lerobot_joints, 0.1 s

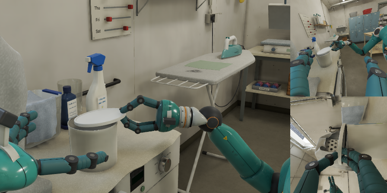R joints 50 24 1 125 -139 44 -3, 600 -90 150, 79 61 10, 8 7 -99, 1, tips 0 -8 144, 12 9 145, -12 10 146. L joints 57 51 27 101 -55 88 -140, 482 234 229, 11 -99 -7, -97 -9 -22, 126, tips 0 75 145, 12 -74 147, -12 -74 147. Torso joints 353. Camera 102 562 452, 53 -80 -30, -83 -55 0
{"right_j1.pos": 49.8, "right_j2.pos": 24.5, "right_j3.pos": 0.5, "right_j4.pos": 125.1, "right_j5.pos": -139.3, "right_j6.pos": 44.4, "right_j7.pos": -3.3, "right_grip.pos": 1, "right_thumb_x.pos": 0.0, "right_thumb_y.pos": -8.3, "right_thumb_z.pos": 143.8, "right_index_x.pos": 11.5, "right_index_y.pos": 9.3, "right_index_z.pos": 145.2, "right_middle_x.pos": -11.5, "right_middle_y.pos": 10.1, "right_middle_z.pos": 145.9, "left_j1.pos": 57.0, "left_j2.pos": 50.8, "left_j3.pos": 26.6, "left_j4.pos": 101.0, "left_j5.pos": -55.3, "left_j6.pos": 87.5, "left_j7.pos": -139.7, "left_grip.pos": 100, "left_thumb_x.pos": 0.0, "left_thumb_y.pos": 75.2, "left_thumb_z.pos": 145.4, "left_index_x.pos": 11.5, "left_index_y.pos": -74.1, "left_index_z.pos": 146.5, "left_middle_x.pos": -11.5, "left_middle_y.pos": -74.1, "left_middle_z.pos": 146.5, "t1.pos": 352.9}

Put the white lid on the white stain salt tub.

{"right_j1.pos": 48.1, "right_j2.pos": 24.3, "right_j3.pos": -0.1, "right_j4.pos": 124.4, "right_j5.pos": -138.9, "right_j6.pos": 42.3, "right_j7.pos": -4.8, "right_grip.pos": 0, "right_thumb_x.pos": 0.0, "right_thumb_y.pos": 2.2, "right_thumb_z.pos": 139.1, "right_index_x.pos": 11.5, "right_index_y.pos": 0.3, "right_index_z.pos": 141.7, "right_middle_x.pos": -11.5, "right_middle_y.pos": 1.0, "right_middle_z.pos": 142.5, "left_j1.pos": 57.0, "left_j2.pos": 50.8, "left_j3.pos": 26.6, "left_j4.pos": 101.0, "left_j5.pos": -55.3, "left_j6.pos": 87.5, "left_j7.pos": -139.7, "left_grip.pos": 100, "left_thumb_x.pos": 0.0, "left_thumb_y.pos": 75.2, "left_thumb_z.pos": 145.4, "left_index_x.pos": 11.5, "left_index_y.pos": -74.1, "left_index_z.pos": 146.5, "left_middle_x.pos": -11.5, "left_middle_y.pos": -74.1, "left_middle_z.pos": 146.5, "t1.pos": 352.9}
